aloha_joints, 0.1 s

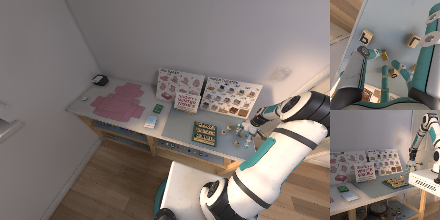R joints 26 42 98 0 40 -99, 559 -243 55, 0 0 -100, 30 95 0, 37, tips 0 -26 147, 113 -37 129, 15 21 146, -15 22 147, -108 -35 133. Torso joints 688. Base. Camera 15 208 828, 59 19 -78, 30 -95 0
[0.455, 0.728, 1.716, 0.004, 0.694, -1.721, 0.23, 0.000, -0.026, 0.147, 0.113, -0.037, 0.129, 0.015, 0.021, 0.146, -0.015, 0.022, 0.147, -0.108, -0.035, 0.133, 0.688, 0.000, 0.000, 0.000]

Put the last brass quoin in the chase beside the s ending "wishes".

[0.456, 0.755, 1.710, 0.004, 0.675, -1.754, 0.21, 0.000, -0.022, 0.146, 0.112, -0.036, 0.129, 0.014, 0.019, 0.146, -0.013, 0.019, 0.147, -0.113, -0.036, 0.129, 0.688, 0.000, 0.000, 0.000]
